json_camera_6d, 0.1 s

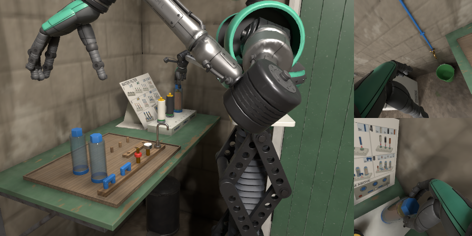R 8 -208 1748, -1 95 30, -14 -30 94, 45, tips 15 17 124, 24 77 125, 6 78 125, -10 41 63, -22 40 57. L -204 -87 534, -1 95 30, 100 3 -7, 96, tips 15 12 123, 21 -106 124, 4 -106 125, -13 -107 122, -28 -104 102. Base. Camera 542, 1 -95 -30
{"right": {"position": [0.008, -0.208, 1.748], "rotation": [-0.990, 0.038, -0.138, -0.143, -0.301, 0.943], "gripper": 0.045, "thumb": [0.015, 0.017, 0.124], "index": [0.024, 0.077, 0.125], "middle": [0.006, 0.078, 0.125], "ring": [-0.010, 0.041, 0.063], "little": [-0.022, 0.040, 0.057]}, "left": {"position": [-0.204, -0.087, 0.534], "rotation": [0.078, -0.300, 0.951, 0.997, 0.034, -0.071], "gripper": 0.096, "thumb": [0.015, 0.012, 0.123], "index": [0.021, -0.106, 0.124], "middle": [0.004, -0.106, 0.125], "ring": [-0.013, -0.107, 0.122], "little": [-0.028, -0.104, 0.102]}, "base": [0.000, 0.000, 0.000]}

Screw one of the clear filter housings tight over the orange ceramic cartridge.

{"right": {"position": [0.008, -0.207, 1.748], "rotation": [-0.864, 0.139, -0.484, -0.504, -0.265, 0.822], "gripper": 0.037, "thumb": [0.015, 0.022, 0.124], "index": [0.024, 0.072, 0.125], "middle": [0.006, 0.073, 0.125], "ring": [-0.009, 0.040, 0.067], "little": [-0.022, 0.039, 0.059]}, "left": {"position": [-0.204, -0.087, 0.534], "rotation": [0.078, -0.299, 0.951, 0.997, 0.034, -0.071], "gripper": 0.096, "thumb": [0.015, 0.012, 0.123], "index": [0.021, -0.106, 0.124], "middle": [0.004, -0.106, 0.125], "ring": [-0.013, -0.107, 0.122], "little": [-0.028, -0.104, 0.102]}, "base": [0.000, 0.000, -0.001]}
